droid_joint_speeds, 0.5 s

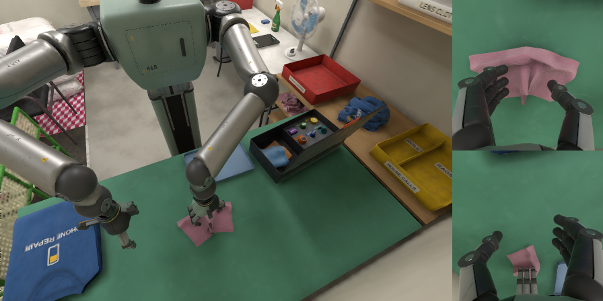R joints 101 43 -118 97 -69 5 -37, 539 -274 128, -1 0 -100, -100 0 1, 88, tips 0 -54 145, 23 51 147, 0 52 147, -23 52 147. L joints 84 1 -108 67 -70 2 66, 557 -19 52, -1 -1 -100, 0 100 -1, 67, tips 0 44 145, 23 -41 147, 0 -41 147, -23 -41 147. Torso joints 767. Base. Camera 828 -50 820, -55 21 -81, 36 93 0

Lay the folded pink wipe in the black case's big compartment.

[0.00, 0.00, 0.00, 0.00, 0.00, 0.00, 0.00, 0.30, 0.000, 0.000, 0.000, 0.000, 0.000, 0.000, 0.000, 0.000, 0.000, 0.000, 0.000, 0.000, -0.08, -0.03, -0.04, -0.10, 0.07, -0.02, -0.05, 0.54, 0.000, -0.006, 0.000, 0.000, 0.004, 0.000, 0.000, 0.004, 0.000, 0.000, 0.004, 0.000, 0.000, 0.000, 0.000, 0.000]
